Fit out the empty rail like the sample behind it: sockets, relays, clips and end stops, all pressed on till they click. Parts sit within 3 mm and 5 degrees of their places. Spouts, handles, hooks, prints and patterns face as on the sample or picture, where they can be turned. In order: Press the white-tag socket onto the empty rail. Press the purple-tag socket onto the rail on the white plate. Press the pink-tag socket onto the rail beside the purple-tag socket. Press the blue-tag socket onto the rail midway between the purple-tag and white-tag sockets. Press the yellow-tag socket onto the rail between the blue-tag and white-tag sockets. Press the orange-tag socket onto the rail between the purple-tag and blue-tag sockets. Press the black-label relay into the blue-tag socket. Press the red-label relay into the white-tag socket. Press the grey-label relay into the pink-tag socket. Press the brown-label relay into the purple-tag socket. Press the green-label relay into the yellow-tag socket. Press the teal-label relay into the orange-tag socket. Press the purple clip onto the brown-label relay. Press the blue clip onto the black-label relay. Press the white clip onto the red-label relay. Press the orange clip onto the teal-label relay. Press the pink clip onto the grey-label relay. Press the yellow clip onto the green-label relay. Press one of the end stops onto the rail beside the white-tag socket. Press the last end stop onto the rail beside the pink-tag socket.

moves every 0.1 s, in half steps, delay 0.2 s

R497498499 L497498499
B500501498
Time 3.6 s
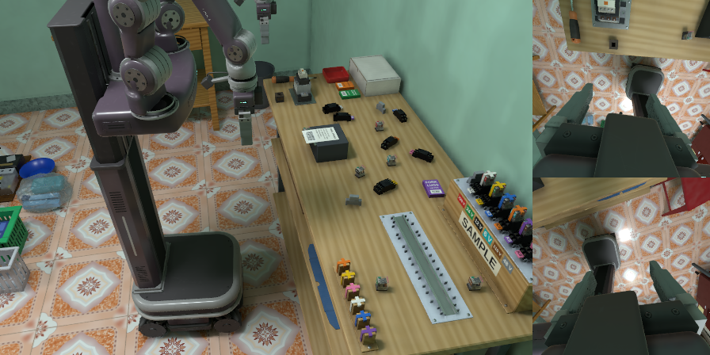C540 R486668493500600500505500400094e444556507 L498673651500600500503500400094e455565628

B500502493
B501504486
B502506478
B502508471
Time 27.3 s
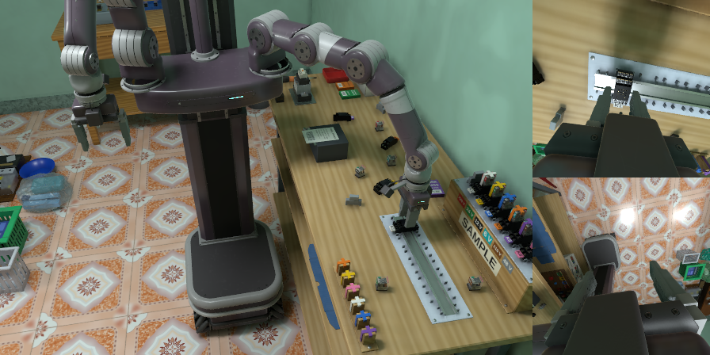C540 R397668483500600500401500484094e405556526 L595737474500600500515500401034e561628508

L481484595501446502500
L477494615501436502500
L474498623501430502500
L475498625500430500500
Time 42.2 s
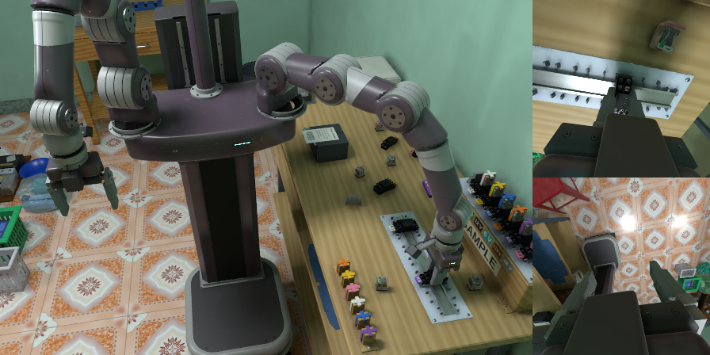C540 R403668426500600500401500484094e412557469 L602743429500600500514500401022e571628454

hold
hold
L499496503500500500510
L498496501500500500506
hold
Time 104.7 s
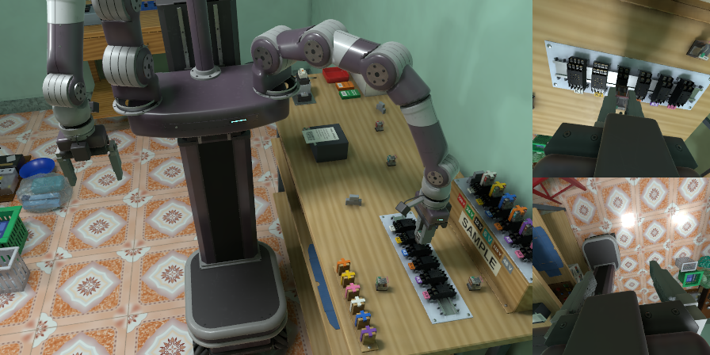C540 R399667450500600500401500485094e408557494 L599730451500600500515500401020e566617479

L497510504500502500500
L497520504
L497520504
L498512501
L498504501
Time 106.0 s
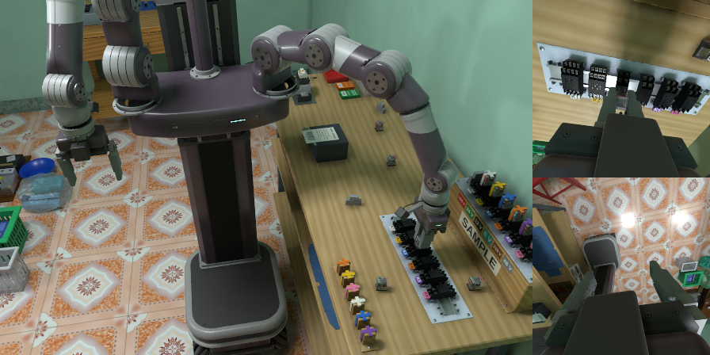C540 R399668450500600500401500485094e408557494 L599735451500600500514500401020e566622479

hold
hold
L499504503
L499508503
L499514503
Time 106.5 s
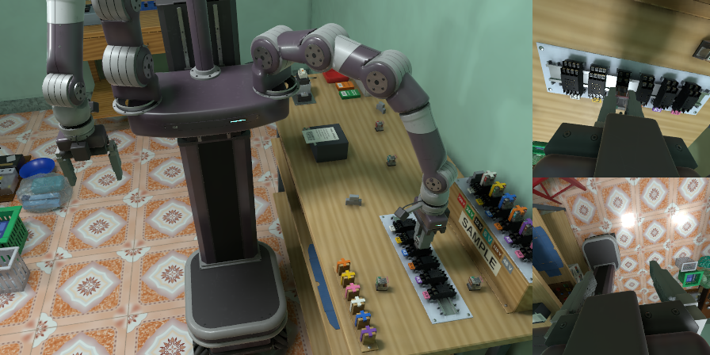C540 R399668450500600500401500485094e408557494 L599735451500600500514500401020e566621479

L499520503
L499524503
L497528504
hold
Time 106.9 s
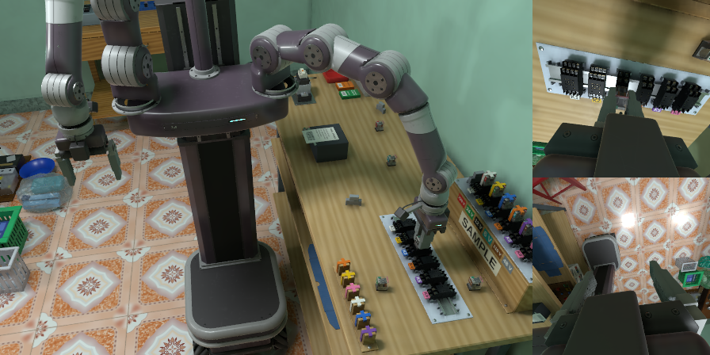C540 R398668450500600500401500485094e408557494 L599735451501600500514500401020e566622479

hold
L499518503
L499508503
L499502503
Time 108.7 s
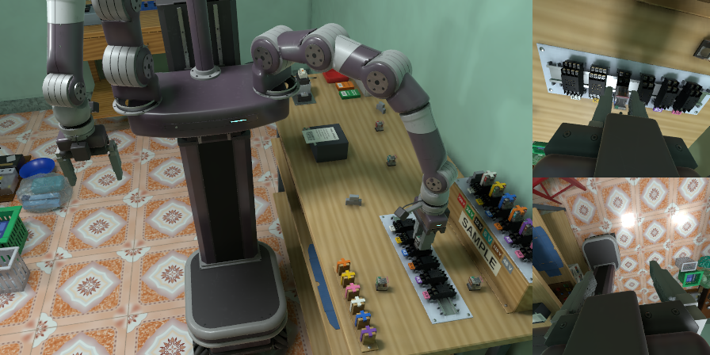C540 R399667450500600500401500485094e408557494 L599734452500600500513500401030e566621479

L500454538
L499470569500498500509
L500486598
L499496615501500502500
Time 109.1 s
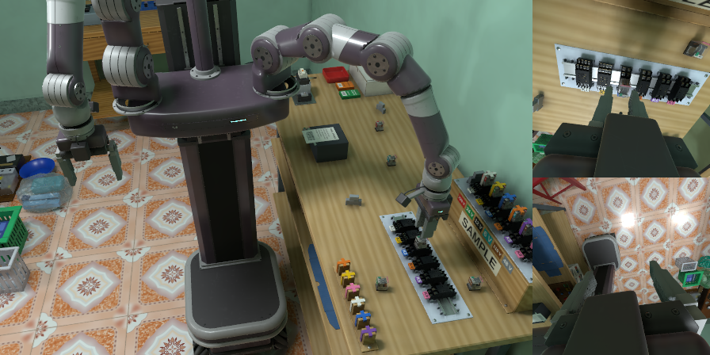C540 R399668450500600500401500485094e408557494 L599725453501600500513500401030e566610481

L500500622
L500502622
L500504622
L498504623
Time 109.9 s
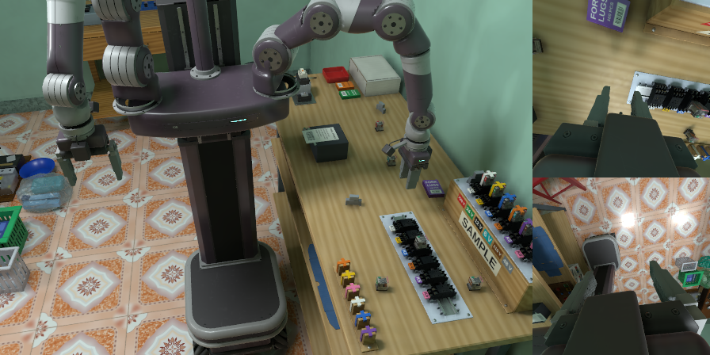C540 R399667450500600500401500485094e408557494 L600724500500600499514499401039e575601511

L501504623
L499504624
L499502624
L501502623
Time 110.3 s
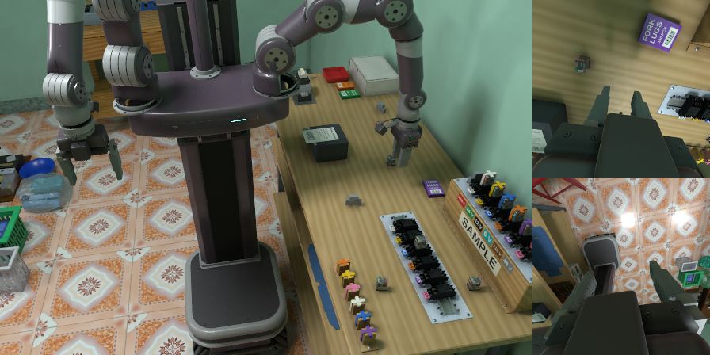C540 R399667450500600500401500485094e408557494 L601725530500600499514499401039e577601530

L501502623502498499500
L501504623
L500502622
L500502622
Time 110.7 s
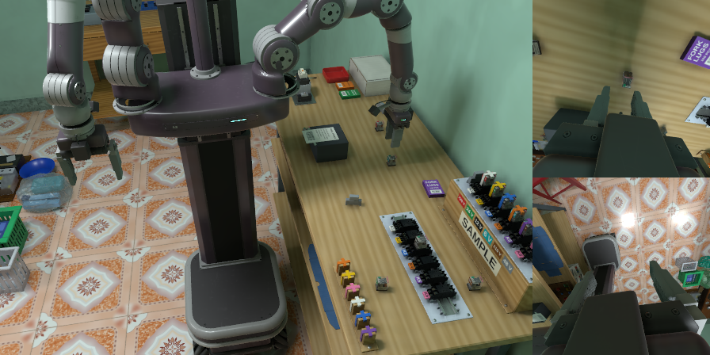C540 R399667450500600500401500485094e408557494 L601726556500600499514499401039e575603549

L500502622
L501504619
L499508605
L498514585
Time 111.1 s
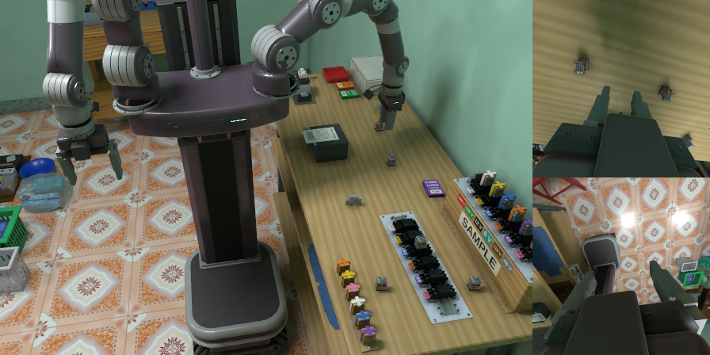C540 R399667450500600500401500485094e408557494 L602727582500600499514499401039e571608565

L501520553
L500524524
L501518506
hold
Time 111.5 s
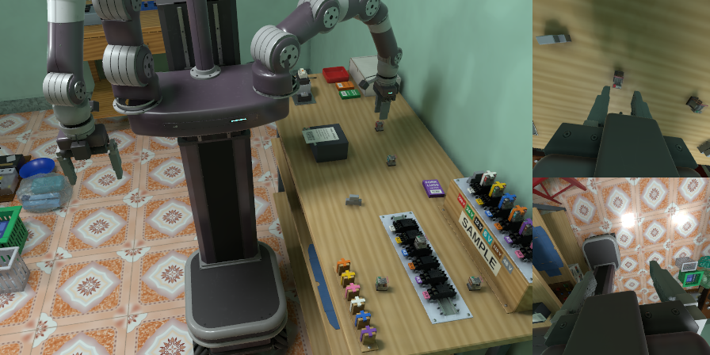C540 R399667451500600499401500485094e408557494 L602730600500600499514499401039e567616575

L499498498
L499496498500500500500
L499498498
hold
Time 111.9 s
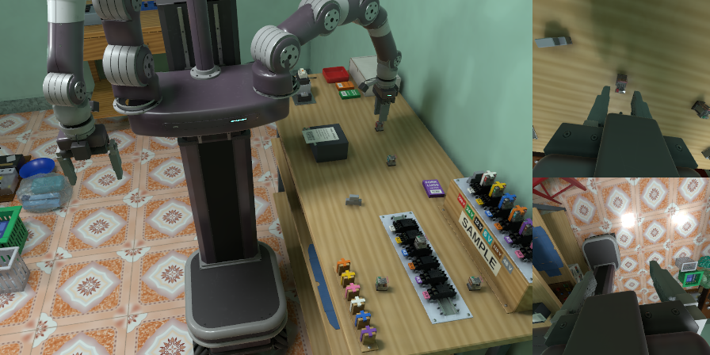C540 R399667450500600500401500485094e408557494 L602732601500600500514500401039e567619575

hold
hold
hold
L498496496
hold
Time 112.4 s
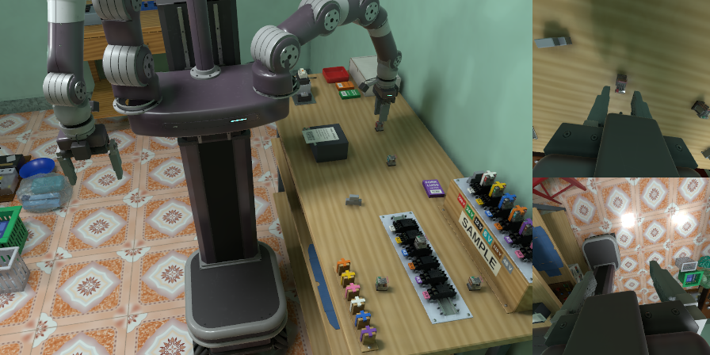C540 R399667450500600500401500485094e408557494 L602732601500600500514500401039e568619575

hold
hold
L500504500
L501512502
L501516502
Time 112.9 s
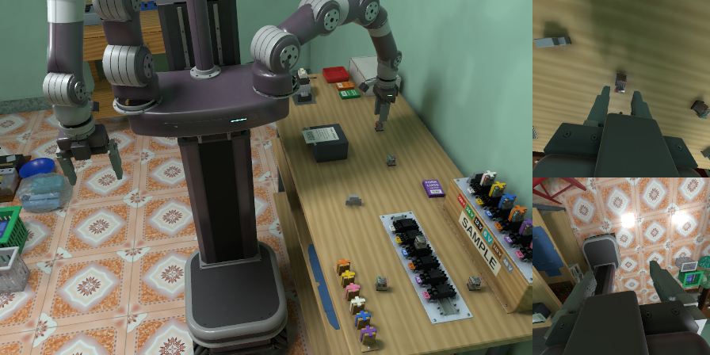C540 R399667450500600500401500485094e408557494 L602732600500600500514500401039e568619575

L501520502
L500528500503500501500
L497532499
L497528499
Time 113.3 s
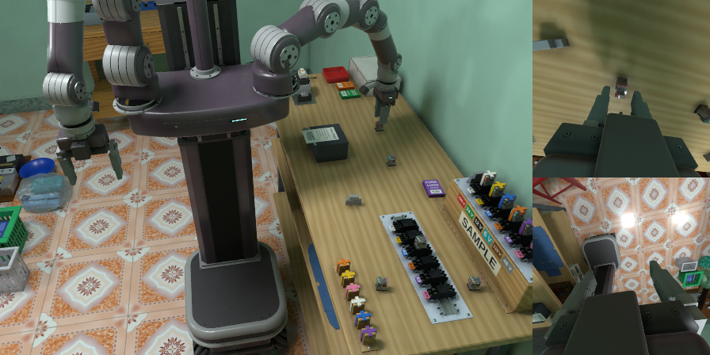C540 R399667450500600500401500485094e408557494 L603736601500600499514499401039e568623576

L500518500
L499510498
L499506498
L497502499
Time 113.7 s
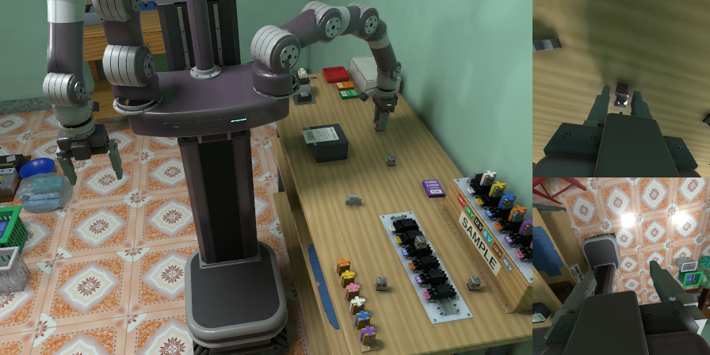C540 R399667450500600500401500485094e408557494 L603742601499600500514500401039e568629575

hold
L499496498499500498461
hold
hold
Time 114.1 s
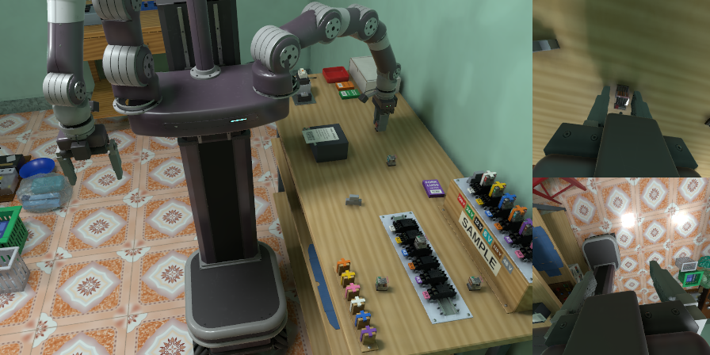C540 R399667450500600500401500485094e408557494 L603743601499600500514501401039e568630575

hold
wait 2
L497482499
L498466496
L498450490
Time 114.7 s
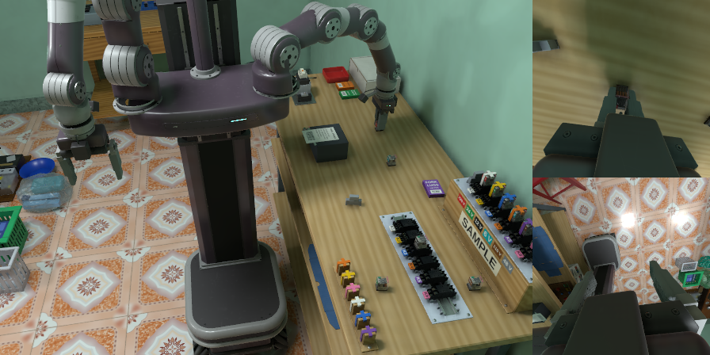C540 R399667450500600500401500485094e408557494 L603743601500600500514500401020e568630576

L497442475
L496448444
L493464410
L493480388
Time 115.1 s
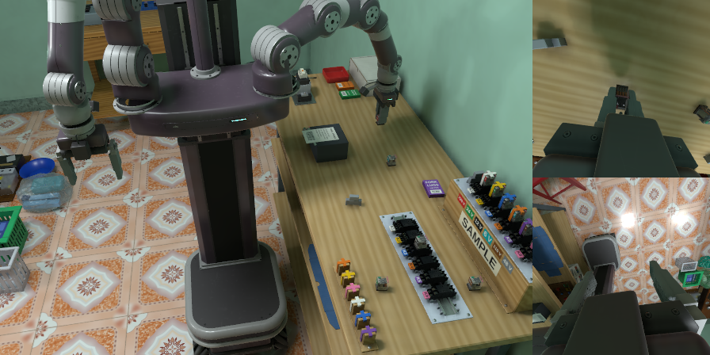C540 R399667451500600499401500485094e408557494 L603734599500600500514500401020e568620574

L494490379
L493496377
L493496377
L492496375
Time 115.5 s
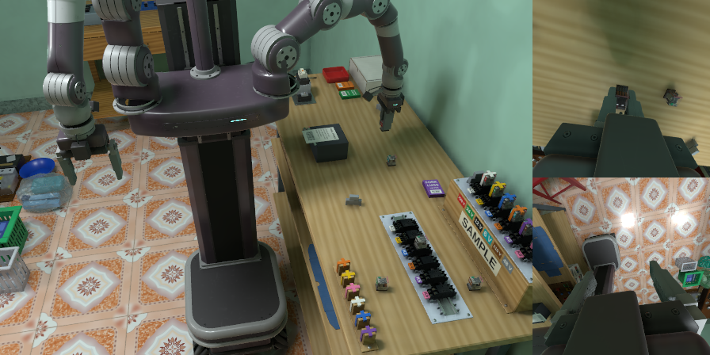C540 R399667450500600499401500485094e408557494 L601729577500600501514501401020e572609562

L492496375
L492496375
L495494376
L492496375
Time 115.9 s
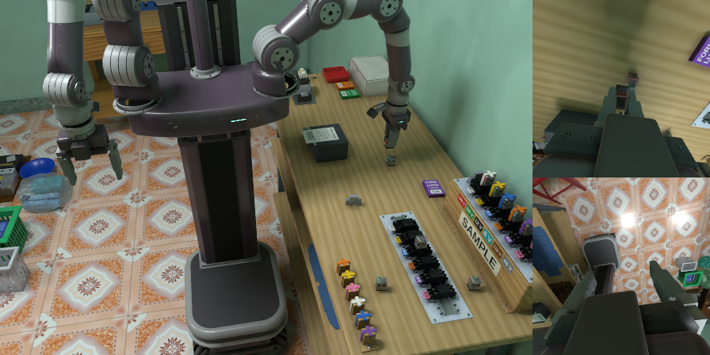C540 R399667450500600500401500485094e408557494 L600728551500600501514501401020e576605545

L492494375
L492496375
L493496377
L493494377
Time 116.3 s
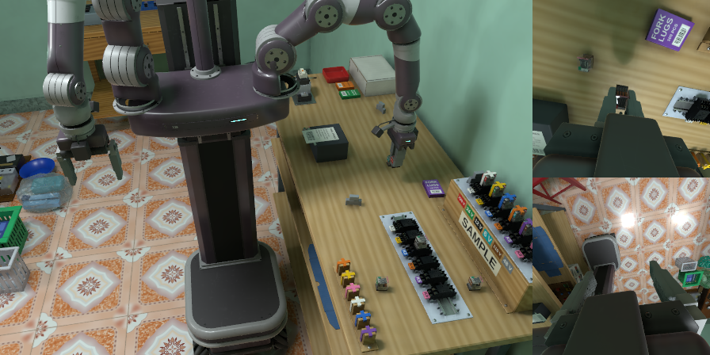C540 R399667450500600500401500485094e408557494 L598727525500600501514501401020e576603526

L490494376
L491496378
L493496382
L494500394
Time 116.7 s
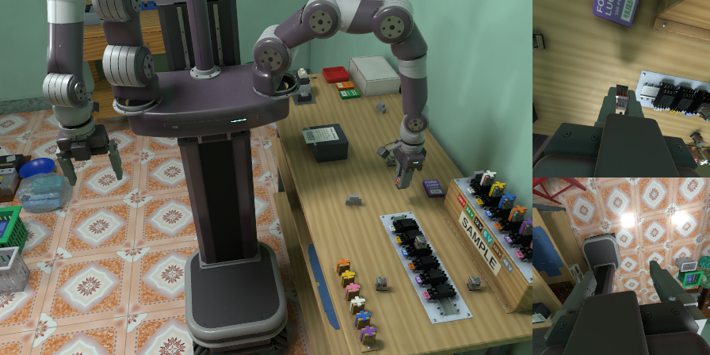C540 R399667450500600500401500485094e408557494 L597727499500600501514501401020e573603507

L495508414
L497518446
L497524475
L498516492
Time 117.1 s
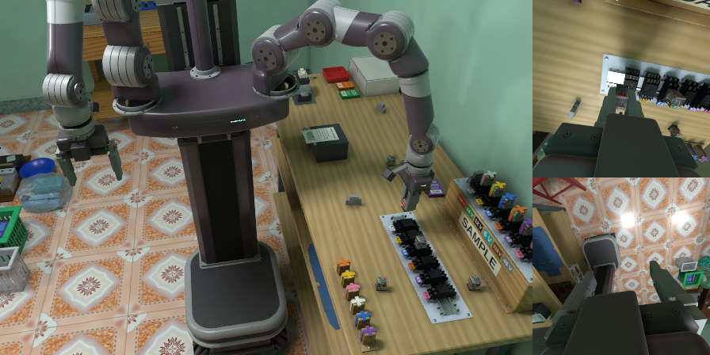C540 R399668450500600500401500485094e408557494 L595727479500600501514501401020e569606492

hold
L498498501
L498498501
L498500501
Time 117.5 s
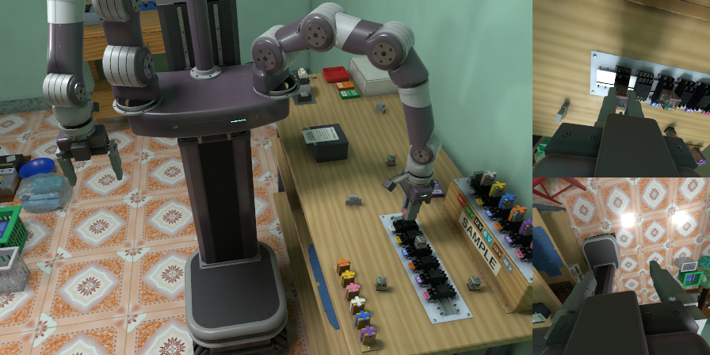C540 R399667450500600500401500485094e408557494 L595731474500600500514500401020e569610490

L497506504
L497514504
L497514504
L498510501
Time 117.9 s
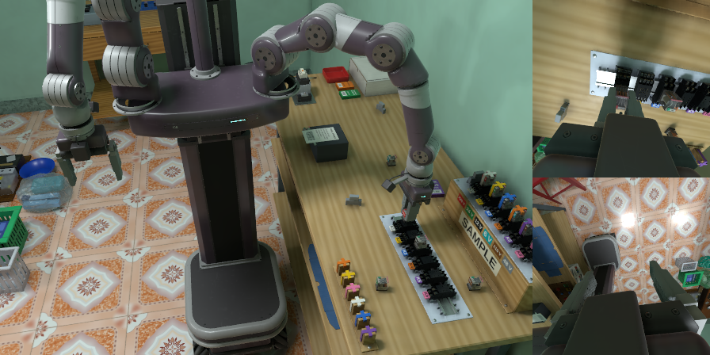C540 R399668450500600500401500485094e408557494 L595732474500600500514500401020e569611490

L500504500
hold
L501502502
L503502501
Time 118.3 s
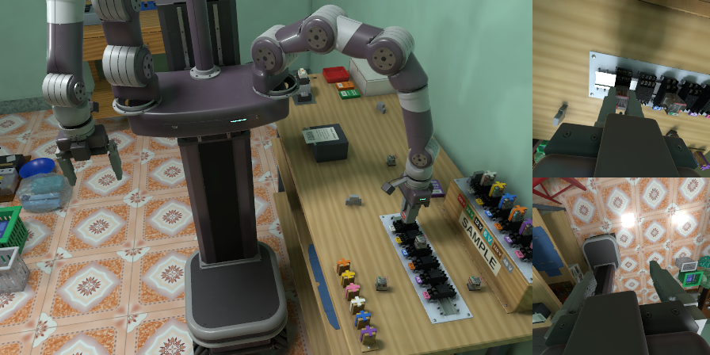C540 R399667450500600500401500485094e408557494 L595734474500600500514500401020e570613490

L504502500
L503502501
L500500500
L498500501
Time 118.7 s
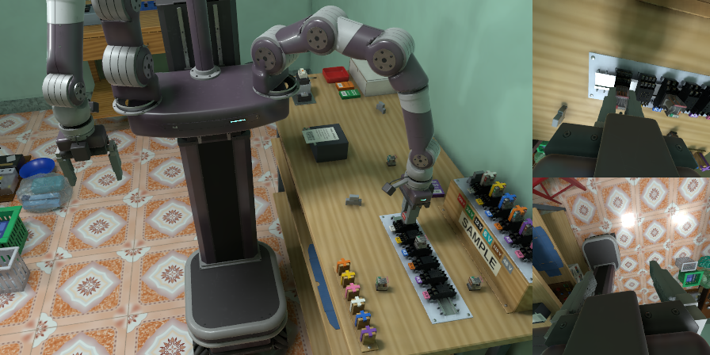C540 R399668450500600500401500485094e408557494 L595735474499600500514500401020e570614490

hold
hold
L498506501
L498510501
L498516501
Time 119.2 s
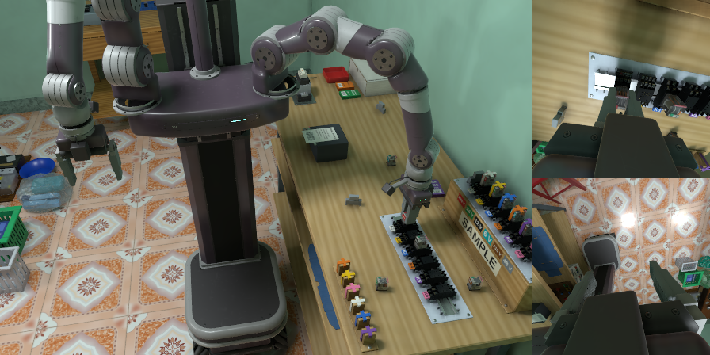C540 R399668450500600500401500485094e408557494 L595735474500600500514500401020e570614490

L498520501
L498526501
L498530501
hold
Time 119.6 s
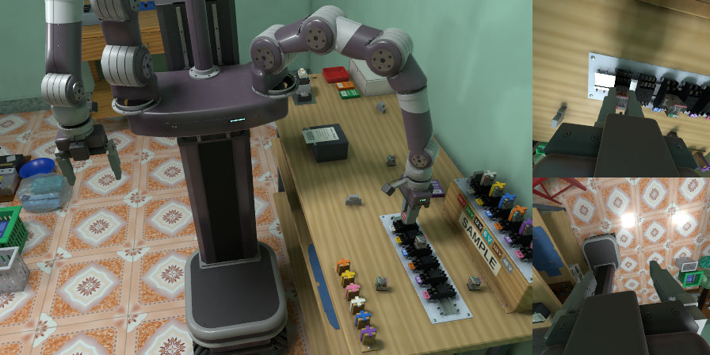C540 R398668450500600500401500485094e408557494 L595735474500600500514500401020e570614490

L500526500
L500518500
L498508501
L498502501
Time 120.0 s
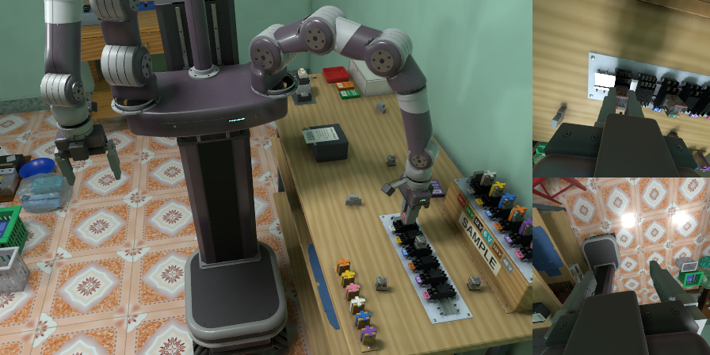C540 R398668451500600499401500485094e408557494 L595735474500600500514500401020e570615490

R502498499 L498496501
hold
hold
hold
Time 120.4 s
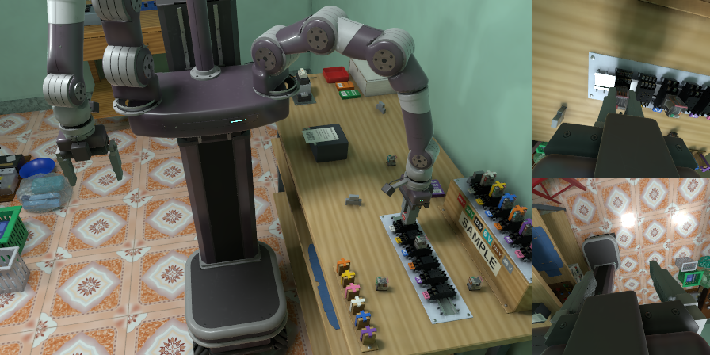C540 R399668450500600500401500485094e408557494 L595735474500600500514500401020e570614490

L498498501500500500510
hold
hold
hold
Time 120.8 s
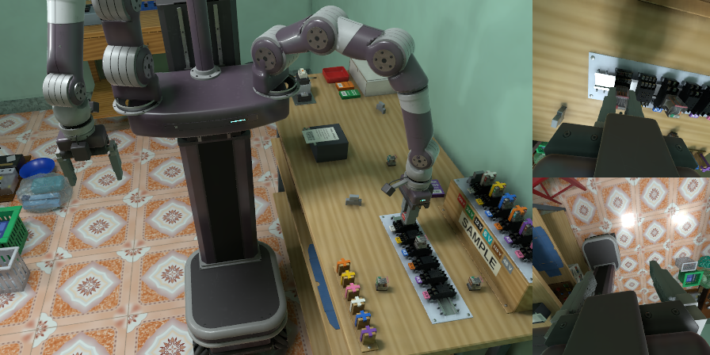C540 R399667450500600500401500485094e408557494 L595735474500600500514500401022e570614490

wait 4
L497498504
hold
hold
L499498503
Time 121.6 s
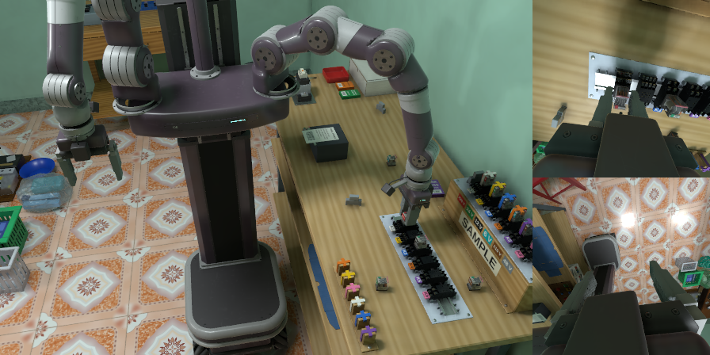C540 R399668450500600500401500485094e408557494 L595735474500600500514500401030e570614490

hold
L498496501
L498484501
L496468502
Re500502500 L497452504e498456501
L491444504500498500500
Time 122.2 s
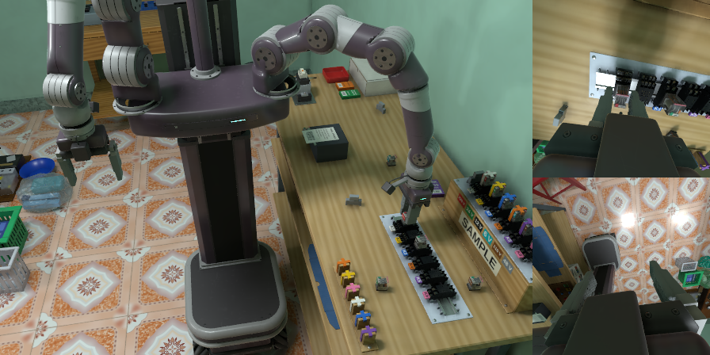C540 R399668450500600500401500485094e408557494 L595733474500600500514500401030e570613490

L470448507500496500500
L443460511500494500500
L413474517500490500500
L390486521501486502500
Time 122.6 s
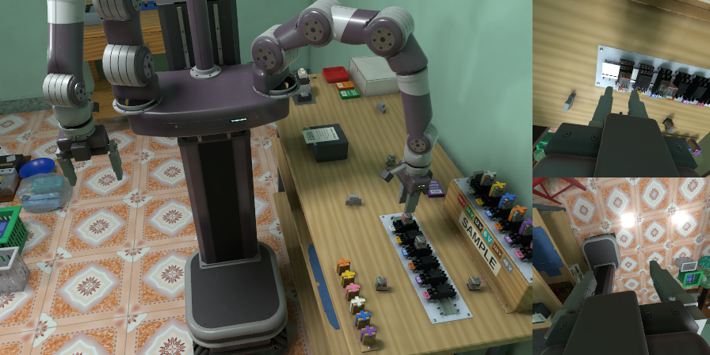C540 R399667450500600500401500485094e408557494 L593724475500600500516500401030e568602491

L382492523501484502500
L383494524501484502500
L393498522500486500500
Re500502500 L409502519500488500500e473498471
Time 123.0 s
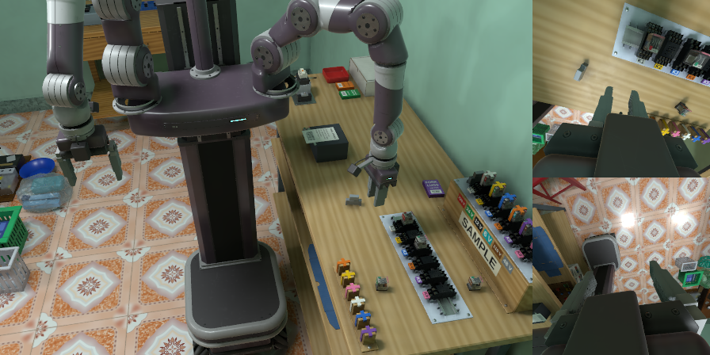C540 R399668450500600500401500485094e408557494 L569720480500600500526500404030e559594488

L436510515501492502500
L460514508
L480512505
L495502503500498500500
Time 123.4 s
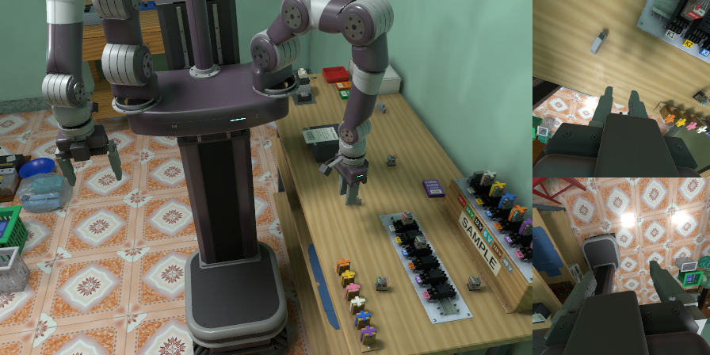C540 R399668450500600500401500485094e408557494 L552721483500600500534500406030e553592483

hold
hold
hold
B495500500
B487500500
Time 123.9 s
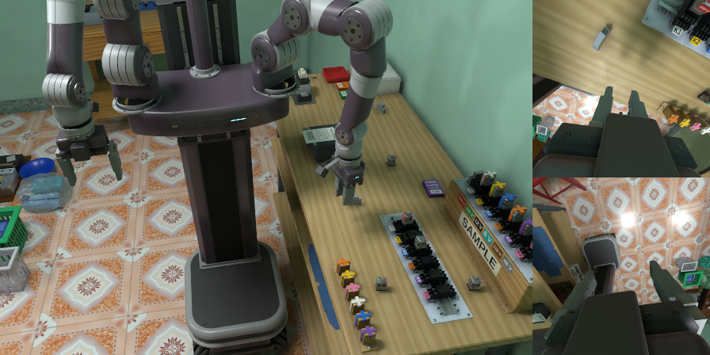C540 R399668450500600500401500485094e408558494 L550722483500600501535501406030e552594482

B478500500
B470500500
B461500500
B453500500
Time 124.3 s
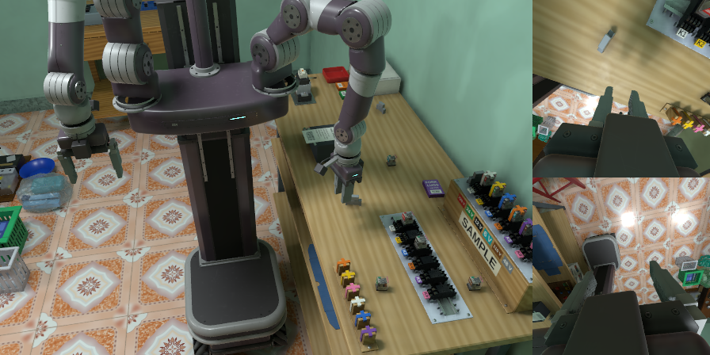C540 R398668454500600500401500485094e407557499 L550722488500600501535501406030e552594487

B447500500
B441500500
B437500500
B433500500
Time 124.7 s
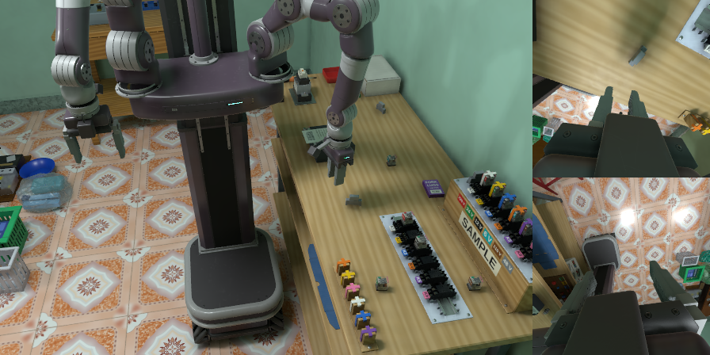C540 R396668471500600500401500485094e405557519 L547722504500600501535501406030e549594506

B431500500
B430500500
B430500500
B431500500
